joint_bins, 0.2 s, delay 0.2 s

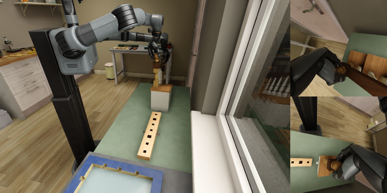R joints 107 35 -85 87 117 -76 -58, 546 51 434, 34 -32 -88, -53 71 -46, 30, tips 17 23 123, 26 69 124, 6 70 125, -13 41 60. L joints 65 56 -64 61 75 -82 54, 668 392 287, -41 -22 -88, -69 -55 46, 27, tips 18 -22 124, 25 -62 125, 6 -69 125, -13 -40 64. Torso joints 754. Base. Camera 391 -958 703, 6 86 -50, 100 -8 -2

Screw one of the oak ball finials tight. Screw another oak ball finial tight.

139 127 112 128 125 139 214 41 128 128 128 128 128 128 128 128 128 128 128 128 128 129 130 129 139 136 40 32 128 128 128 128 128 128 128 128 128 128 128 127 129 128 128 128
